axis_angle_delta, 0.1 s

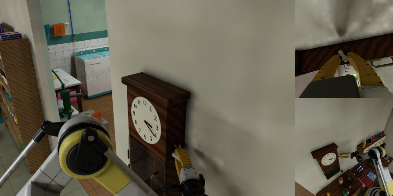R 651 -224 1507, 82 57 -1, -1 0 -100, 26. Camera -104 -501 2102, 80 44 -41, 47 -88 -1

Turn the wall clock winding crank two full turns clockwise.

position: -1.1 0.6 2.5; rotation: 0.42 -0.79 0.45 0.6; gripper: 2.2
